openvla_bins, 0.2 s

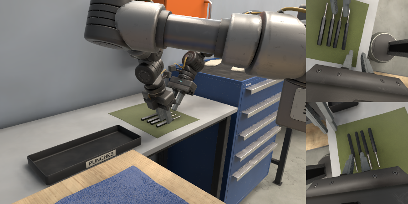R 78 19 1034, -43 90 -10, -69 -26 67, 19. L 45 59 910, 27 77 58, 70 26 -67, 24. Base. Camera 1267, 3 -94 -33

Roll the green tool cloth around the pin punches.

162 130 123 134 130 123 45 128 128 128 128 128 128 57 128 128 128
